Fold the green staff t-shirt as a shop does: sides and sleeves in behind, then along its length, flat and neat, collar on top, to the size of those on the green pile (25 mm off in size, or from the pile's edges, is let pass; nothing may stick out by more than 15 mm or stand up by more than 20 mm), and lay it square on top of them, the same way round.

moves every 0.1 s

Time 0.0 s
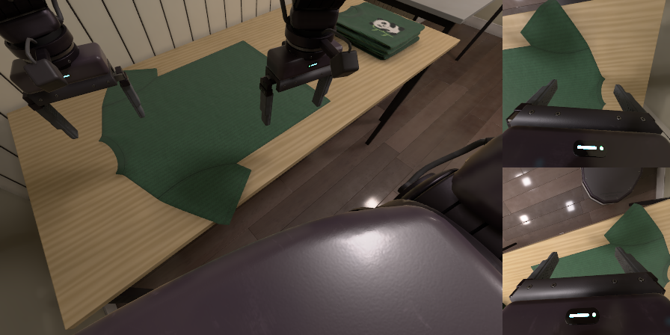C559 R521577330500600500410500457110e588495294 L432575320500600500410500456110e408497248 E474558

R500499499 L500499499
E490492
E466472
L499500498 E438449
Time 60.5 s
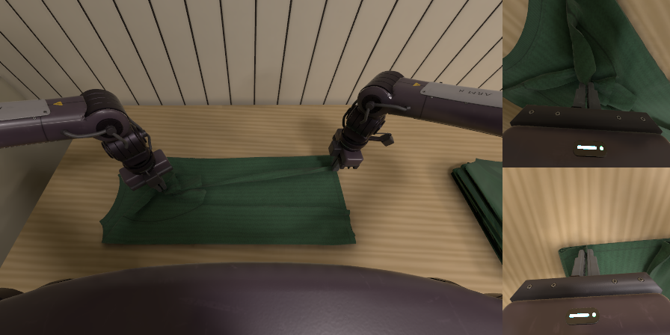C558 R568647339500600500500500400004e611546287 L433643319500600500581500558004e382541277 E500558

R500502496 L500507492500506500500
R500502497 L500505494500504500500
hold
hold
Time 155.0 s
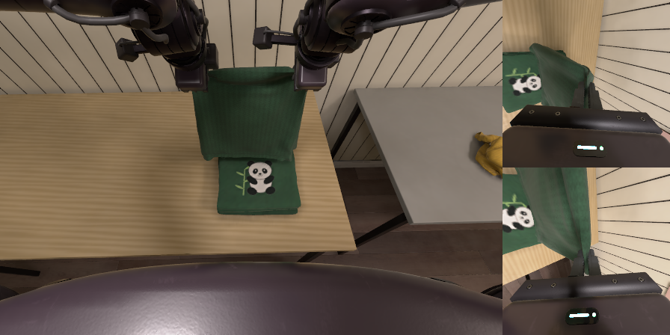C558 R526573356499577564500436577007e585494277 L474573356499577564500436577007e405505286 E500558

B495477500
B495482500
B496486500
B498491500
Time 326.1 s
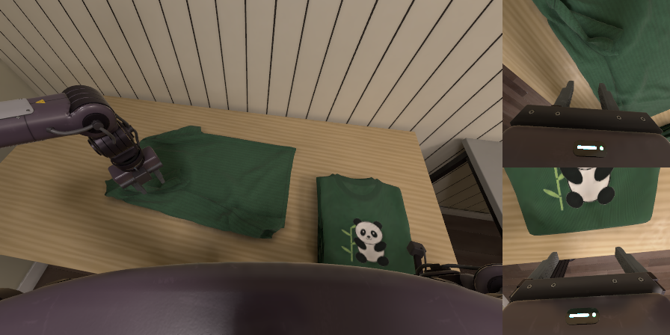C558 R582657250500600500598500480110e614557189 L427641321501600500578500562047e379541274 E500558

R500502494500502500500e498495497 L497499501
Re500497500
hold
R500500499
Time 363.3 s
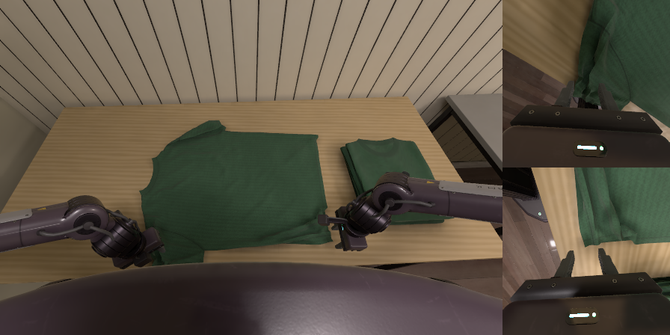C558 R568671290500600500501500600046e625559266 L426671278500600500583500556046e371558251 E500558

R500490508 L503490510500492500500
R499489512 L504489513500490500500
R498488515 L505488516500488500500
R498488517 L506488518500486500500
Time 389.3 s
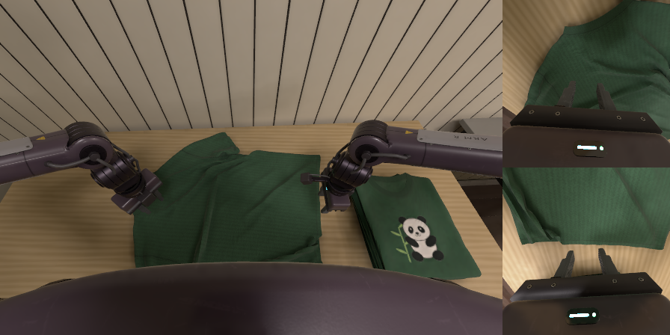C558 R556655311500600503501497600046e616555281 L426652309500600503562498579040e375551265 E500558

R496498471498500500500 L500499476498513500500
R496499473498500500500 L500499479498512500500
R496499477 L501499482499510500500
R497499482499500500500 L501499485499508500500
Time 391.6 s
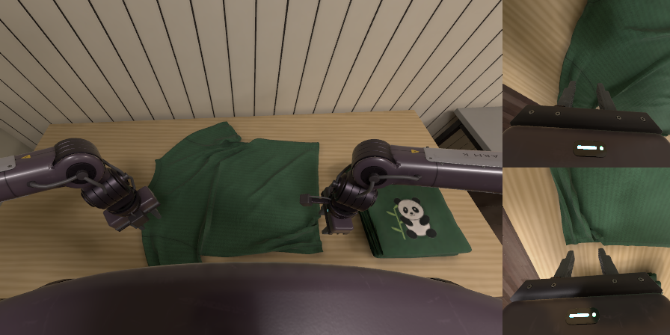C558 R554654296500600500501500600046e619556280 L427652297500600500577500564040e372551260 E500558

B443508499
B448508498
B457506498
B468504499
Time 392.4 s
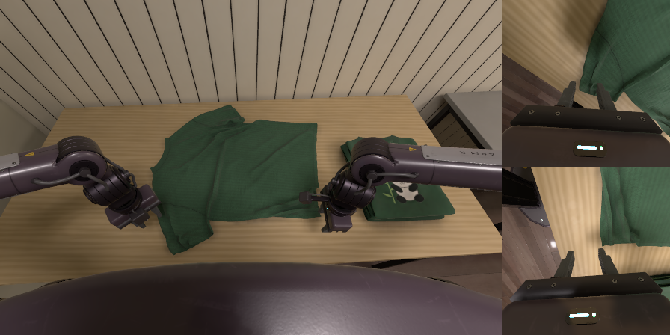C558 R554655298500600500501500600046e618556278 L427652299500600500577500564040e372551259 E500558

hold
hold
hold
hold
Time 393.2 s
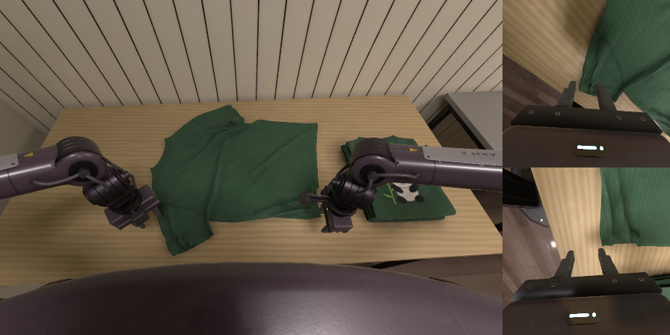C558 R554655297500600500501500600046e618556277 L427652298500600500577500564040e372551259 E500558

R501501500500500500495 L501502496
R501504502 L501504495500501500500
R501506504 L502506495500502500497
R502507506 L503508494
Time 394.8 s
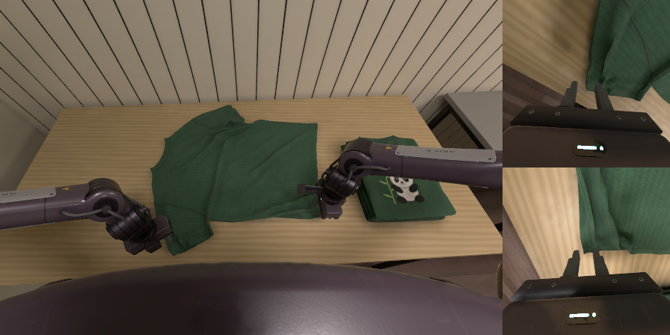C558 R557671312500600500500500600025e613562283 L431671285500600500584500554033e374558263 E500558

R502506505500500500497 L503507494500501500500
R501504503 L502504496
R501502502 L501503498500501500500
L500501499
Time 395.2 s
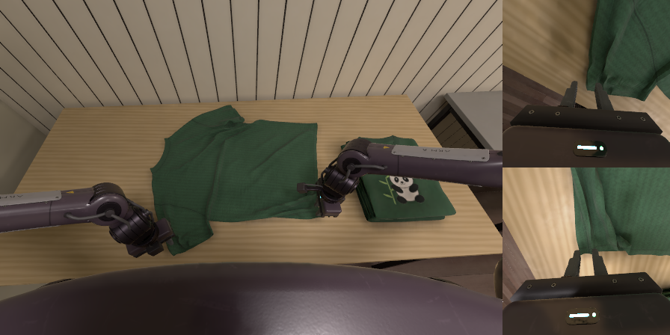C558 R557673313500600500500500600022e612563284 L432673284500600500585500553033e375559264 E500558

R500500499
hold
hold
R500501499 L500501499
R501502499 L500503499
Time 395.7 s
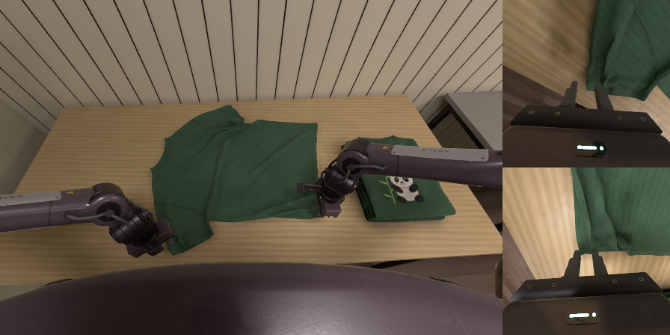C558 R557673313500600500500500600022e612563284 L432674285500600500585500553033e375559264 E500558

R501504500 L500505498501499500500
R501506500 L501506498
R500508500 L501508498
R500509500 L500509498500499500500
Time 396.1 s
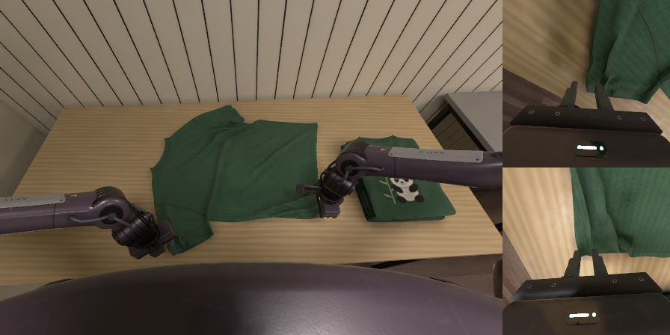C558 R558676314500600500500500600022e611564284 L432677284500600500584500554033e375560265 E500558

R501510501 L500509498
R501509501 L501509498500499500500
R500508500 L501508498
R501507500 L500507499500499500500
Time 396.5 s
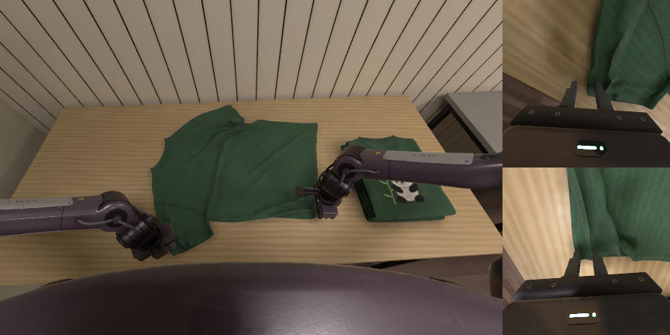C558 R558680314500600500500500600022e610566285 L432681284500600500583500555033e376562266 E500558

R501505500 L500505498
R500503500 L501503498
R500501499
L500500500
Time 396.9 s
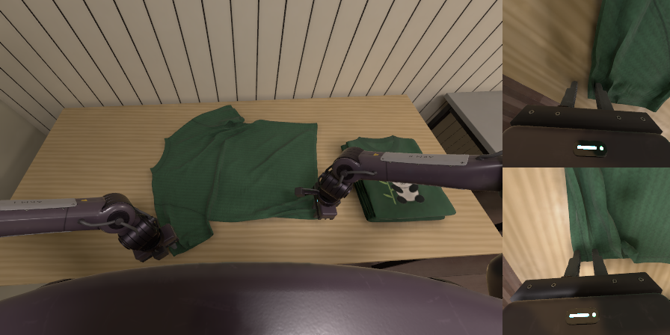C558 R558682315500600500500500600022e610567285 L432683283500600500583500556033e377563267 E500558

hold
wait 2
R500500499
R500501499 L500500499
R500502499
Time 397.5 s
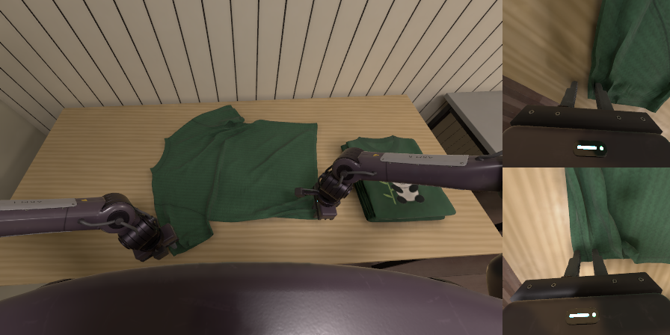C558 R558683314500600500500500600022e610567285 L432683283500600500583500556033e377563267 E500558

R500502499
L500501499
R500502499
L500500499
R500501499
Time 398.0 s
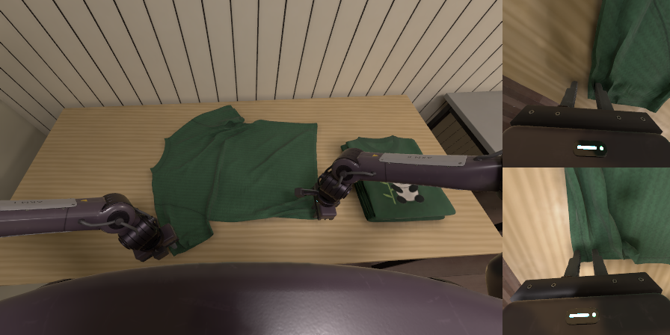C558 R558683315500600500500500600022e609568286 L432683284500600500583500556033e377563267 E500558

hold
hold
hold
L500500499500500500495
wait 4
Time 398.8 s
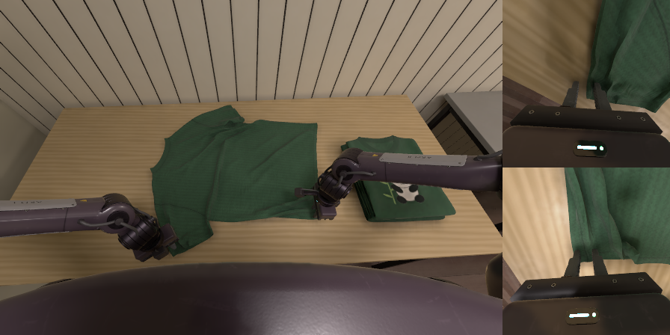C558 R558683315500600500500500600022e609568286 L432683284501600500583500556028e377563267 E500558

hold
L500500499500500501496
L501500500
R500501499500500500495 L502501501500500500496
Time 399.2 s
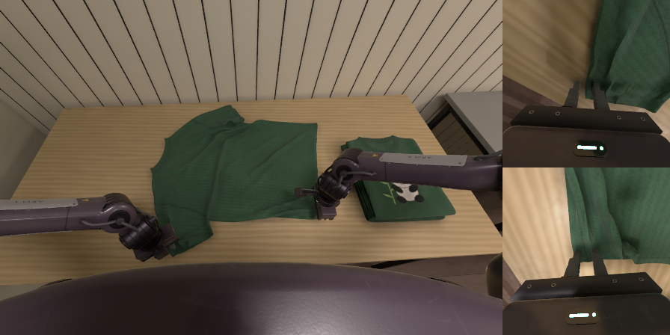C558 R558683315500600500500500600022e609568286 L433683284500600500583500556020e377564268 E500558

L503500501
R500501499500500500490 L502500501500499500496
R500501499500500500490 L502501501
R501501499500500500497 L502500501501500500496
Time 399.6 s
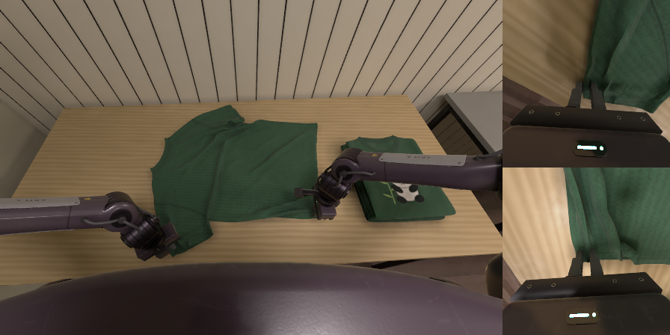C558 R558683315500600500500500600009e609568286 L433683285500600500583500556012e378564268 E500558

L503500501
R501501499500500500497 L503500500500500500496
L503501500
R501501499500500500495 L502501501500500500495
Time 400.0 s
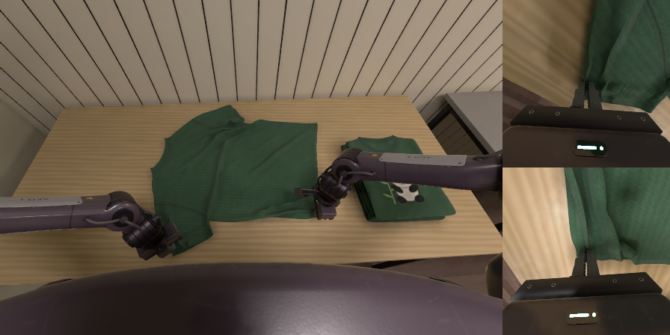C558 R558683315500600500500500600000e609568286 L434683285500600501583500556003e378564269 E500558

L502500501
L502501501
L503501501
R501502499 L503500501
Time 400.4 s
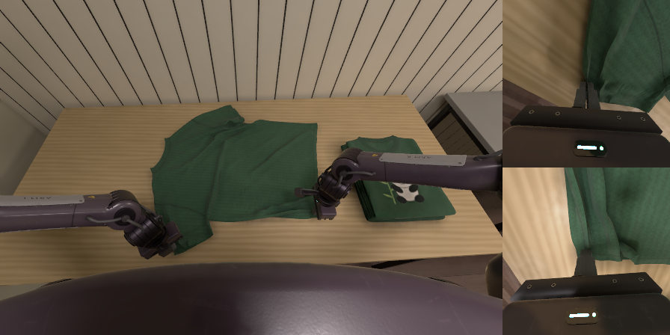C558 R558683315500600500500500600000e609568286 L435683286500600501583500556002e379565270 E500558

hold
R501501499
hold
hold
L501501499
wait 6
R500499499
R501497499500500500510
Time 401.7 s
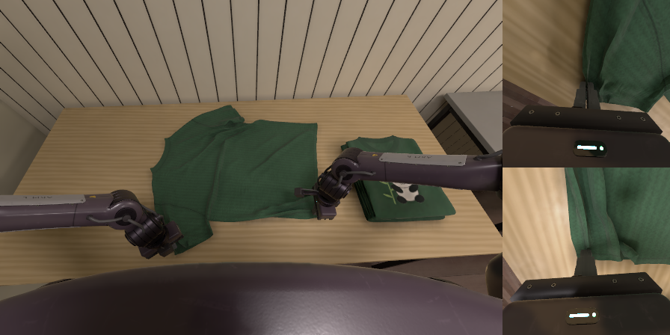C558 R558683315500600500500500600000e609567286 L435683286500600501583500556002e379565270 E500558

R501495499500500501507
R500492500500500501508
R500492500 L500500499
R500494500501500500510
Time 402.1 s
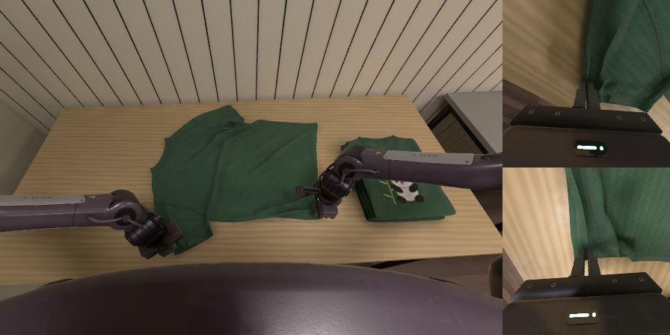C558 R558680315499600500500500600004e610566285 L435683286500600501583500556002e379565270 E500558

hold
R501499500500500500500
hold
R500499499500500500506
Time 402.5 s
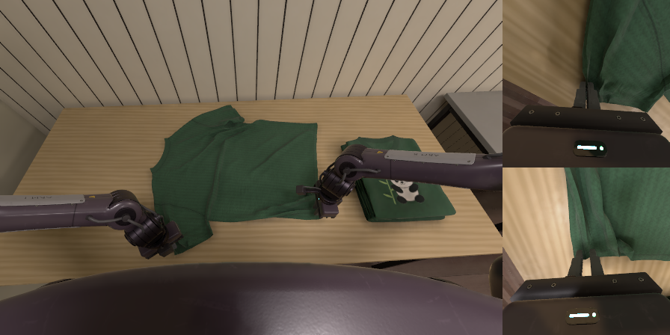C558 R558680315499600500500500600019e611566285 L435683286500600501583499556002e379565270 E500558

R500499499
R500500500500500500507
R501500501
R501499501500500500507
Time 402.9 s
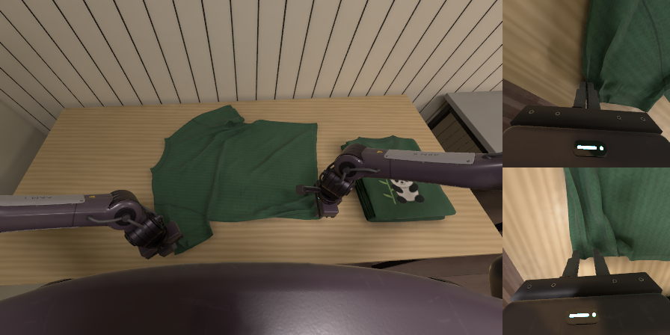C558 R558679315499600500500500600032e611566285 L435683286500600501583499556002e379565270 E500558

hold
R500500500500500500507
R500500500
R500500500
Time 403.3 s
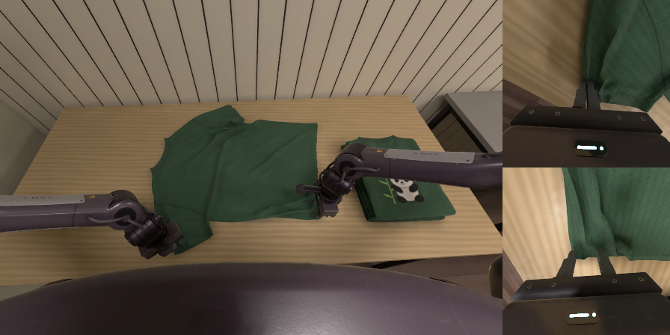C558 R558679316499600500500500600040e610566285 L435683286500600501583499556002e379565270 E500558

R500501500
R500502500
R500503499
R500504499
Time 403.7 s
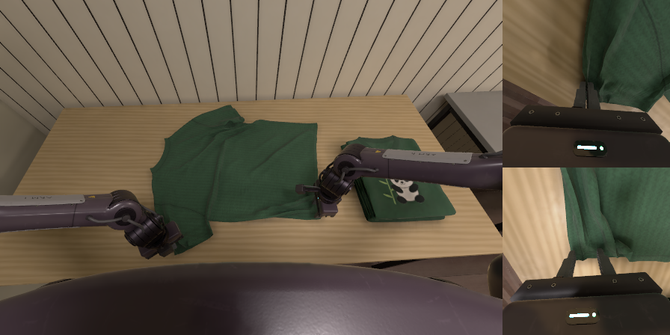C558 R558681316499600500500500600040e610566285 L435683286500600501583499556002e379565270 E500558

R500505499
R500505499
R500504499
R500503500
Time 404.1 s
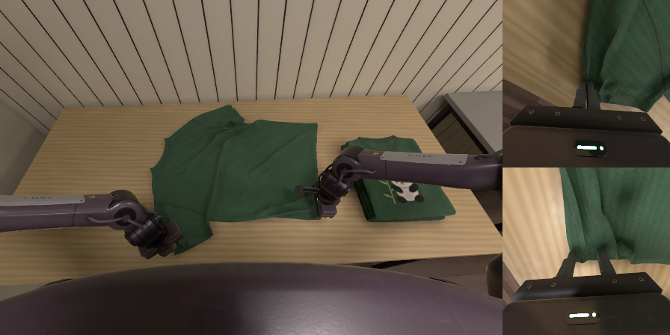C558 R558683316499600500500500600040e609567286 L435683286500600501583499556002e379565270 E500558

hold
hold
hold
hold
hold
hold
R500501499
R500502499
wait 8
R500502499500500500494
hold
hold
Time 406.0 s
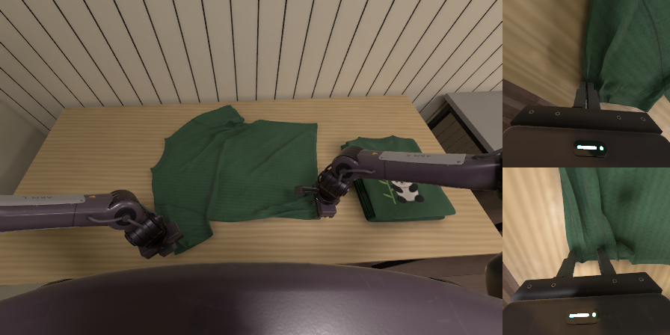C558 R558683316500600500500500600040e609568286 L435683286500600501583499556002e379565270 E500558

hold
hold
R501502499
R501503499500500500497
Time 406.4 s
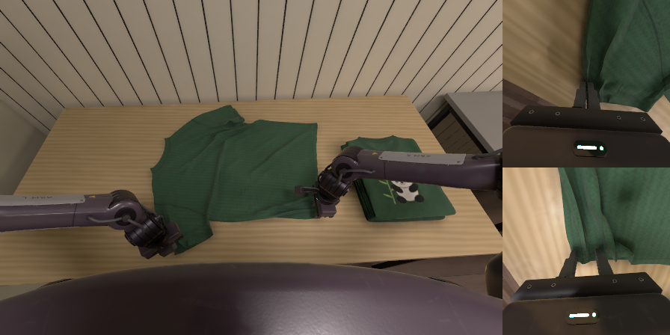C558 R558683316500600500500500600035e609568286 L435683286500600501583499556002e379565270 E500558

hold
R501502498500500500495
hold
R501502499500500500496
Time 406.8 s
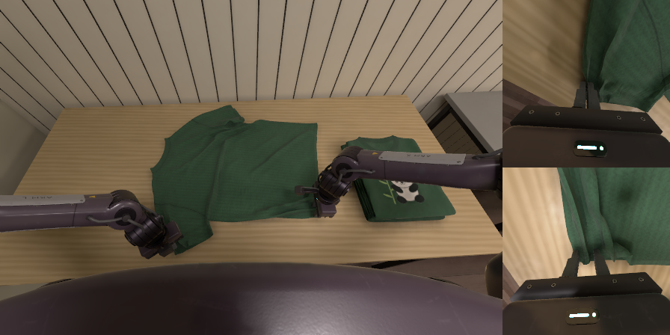C558 R558683317500600500500500600027e609568286 L435683286500600501583499556002e379565270 E500558

hold
R501503498500500500496
R501502498
R501502498500501500495
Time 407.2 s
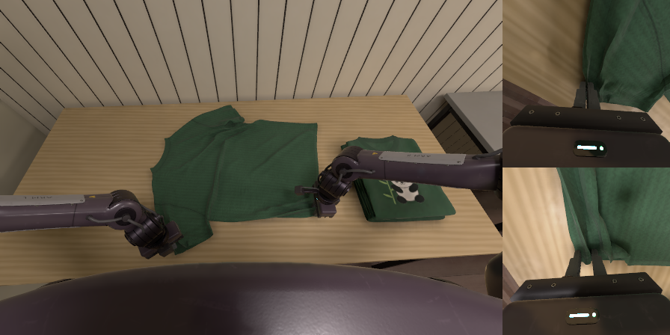C558 R558683317500600500500500600020e609568286 L435683286500600501583499556002e379565270 E500558

hold
R501502499500500500496
hold
R501503498500500500497
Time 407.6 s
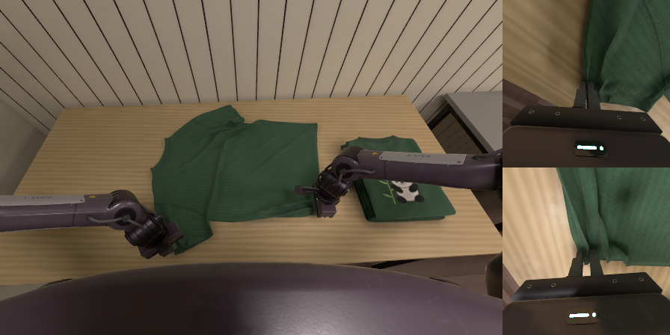C558 R558683317500600500500500600012e609568286 L435683286500600501583499556002e379565270 E500558

hold
R501503498500500500495
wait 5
R501502499
hold
R501503499
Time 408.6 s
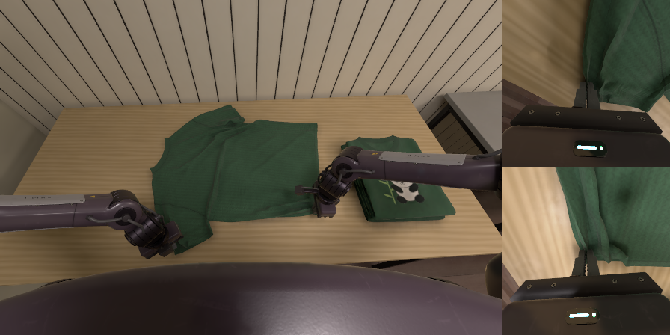C558 R558683317500600500500500600004e609568286 L435683286500600501583499556002e379565270 E500558

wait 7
R501502498
R501501498
R501500498 L500498500499501501500
R502498498499500500500 L500497500
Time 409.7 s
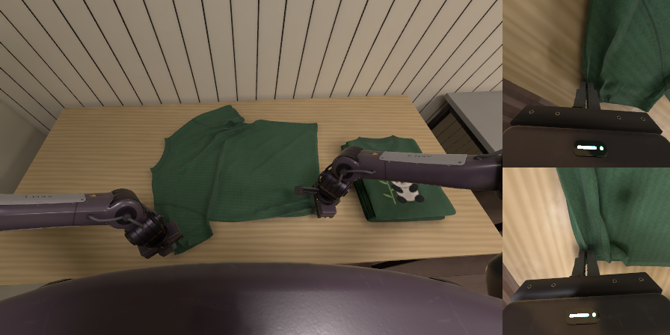C558 R558683316500600500500500600004e609568286 L435682286500600500583501555002e379565270 E500558

R502495500 L501495500
R502491501 L500492500
R503487502 L499489502
R504483503 L499487503
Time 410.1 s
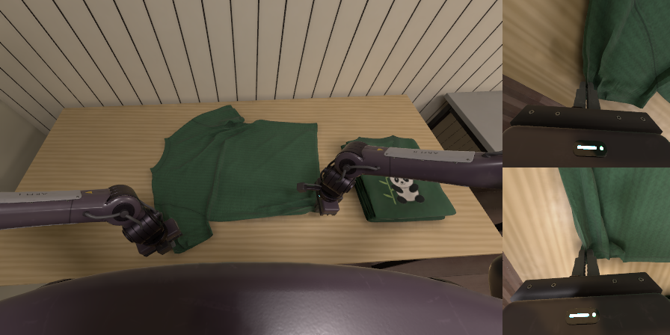C558 R559678317500600500500500600004e610566285 L435679287500600500583500555002e378563269 E500558

R504479505 L499484503500501500500
R505476506 L499482503
R505473507 L499480504
R506473507 L499478505
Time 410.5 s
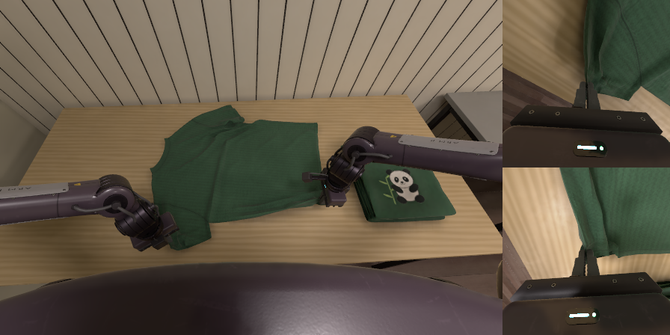C558 R561668320500600500500500600004e613561283 L435670289500600500584500555002e376560267 E500558

R506472508 L498478505500501500500
R507471509 L498478505
R506471508 L499478504
R506472507 L499479504500501501500
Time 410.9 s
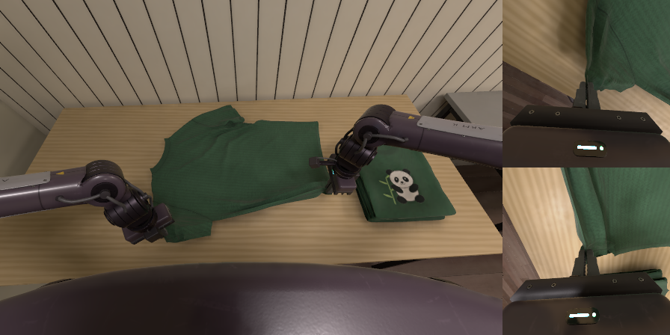C558 R564655324500600500500500600004e615556282 L434661291500600500584500554002e375556264 E500558

R506475507 L498481504
R505477507 L499482504
R504480505 L499484503
R504484504 L499487503
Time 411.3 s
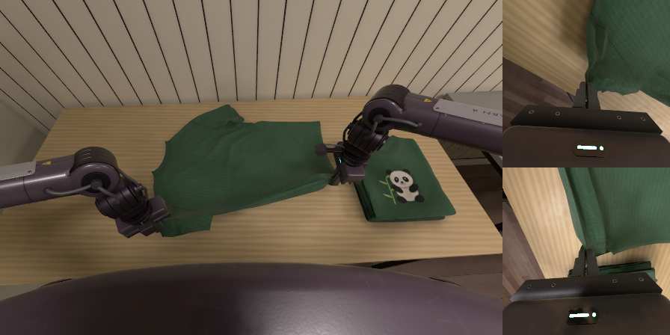C558 R566646327500600500500500600004e617552280 L433653293499600500585501553002e374554262 E500558

R503488503 L499491501
R502493501 L500494500
R501496500 L500497500
hold
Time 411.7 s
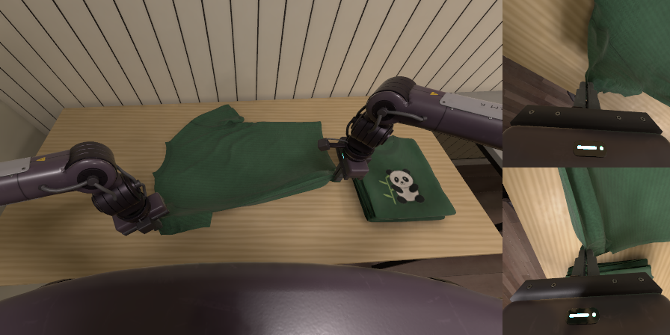C558 R567643328500600500500500600004e617551280 L433651294499600500585501553002e373553262 E500558

hold
L500500499500501500500
hold
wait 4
R500500498
